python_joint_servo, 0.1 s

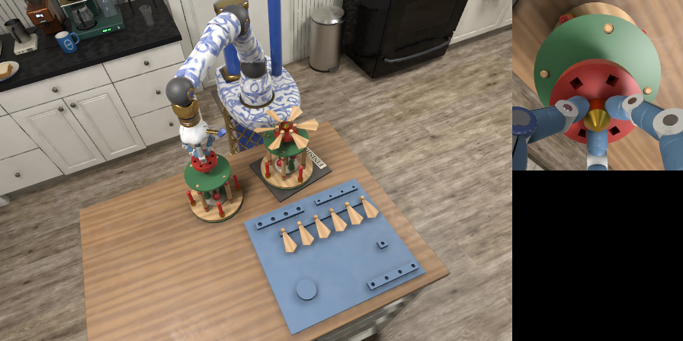R joints 28 28 -19 74 10 79 20, 453 -328 261, 3 1 -100, 40 -92 0, 17, tips 0 -16 147, 14 8 147, -15 8 146. Torso joints 571. Base. Camera 1165 -352 1033, -59 16 -79, 36 93 -8
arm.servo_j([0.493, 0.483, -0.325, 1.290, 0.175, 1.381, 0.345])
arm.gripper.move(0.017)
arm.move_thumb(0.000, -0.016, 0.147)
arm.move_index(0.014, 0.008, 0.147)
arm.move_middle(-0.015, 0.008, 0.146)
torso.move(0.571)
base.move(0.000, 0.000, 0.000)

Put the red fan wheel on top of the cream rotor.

arm.servo_j([0.494, 0.484, -0.323, 1.303, 0.177, 1.368, 0.342])
arm.gripper.move(0.002)
arm.move_thumb(0.001, -0.007, 0.142)
arm.move_index(0.005, 0.001, 0.143)
arm.move_middle(-0.008, 0.003, 0.143)
